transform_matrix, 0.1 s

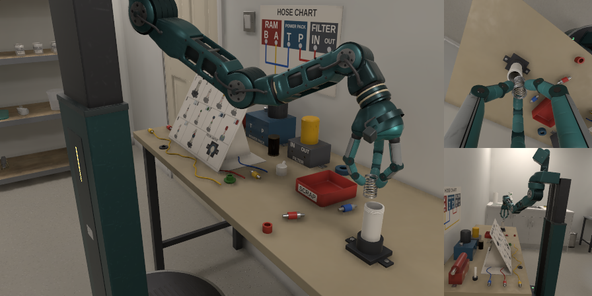R 241 -602 179, 1 -3 -100, 10 99 -3, 23, tips 0 -17 153, 19 11 152, -17 10 153. Base. Camera -433 -1002 527, 55 75 -36, 80 -60 -2
matrix: -0.995 0.098 0.009 0.241 0.097 0.995 -0.033 -0.602 -0.012 -0.032 -0.999 0.179; gripper: 0.023; thumb: 0.000 -0.017 0.153; index: 0.019 0.011 0.152; middle: -0.017 0.010 0.153
base: 0.000 0.000 0.000

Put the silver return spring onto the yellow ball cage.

matrix: -0.996 0.086 0.004 0.245 0.086 0.996 -0.004 -0.613 -0.004 -0.003 -1.000 0.171; gripper: 0.008; thumb: 0.000 -0.012 0.150; index: 0.013 0.007 0.150; middle: -0.011 0.006 0.149
